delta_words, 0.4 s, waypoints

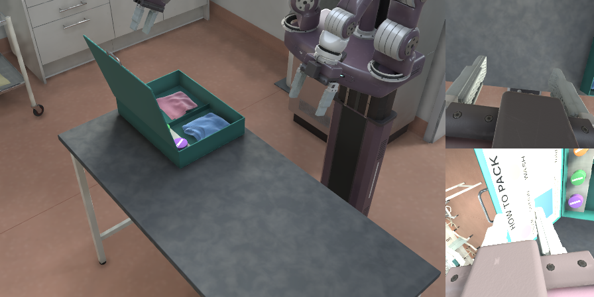R -277 860 1576, -41 85 -35, 65 53 54, 42. L 227 845 1140, -30 93 -23, -60 0 80, 92. Base. Camera 1317, 0 66 75, 100 0 0

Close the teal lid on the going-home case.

R left 70 down 10 near 82 cw 1 close 3 L right 0 B500500500
